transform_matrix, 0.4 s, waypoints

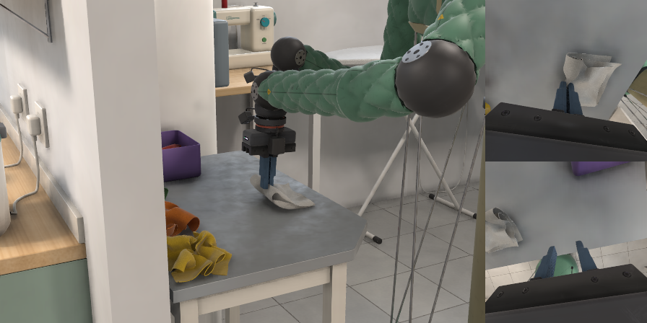R 502 -184 101, 27 5 -96, 17 -98 0, 38. L 575 35 53, 6 1 -100, -98 -18 -6, 2. Base. Camera 1019 1442 560, -25 -92 -30, -96 27 -2
right matrix: 0.946 0.174 0.273 0.502 0.167 -0.985 0.047 -0.184 0.277 0.001 -0.961 0.101; gripper: 0.038
left matrix: 0.176 -0.982 0.062 0.575 -0.984 -0.176 0.009 0.035 0.002 -0.062 -0.998 0.053; gripper: 0.002
base: 0.000 0.000 0.000

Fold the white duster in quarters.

left matrix: 0.173 -0.973 0.155 0.577 -0.985 -0.171 0.026 0.022 0.001 -0.158 -0.988 0.109; gripper: 0.001
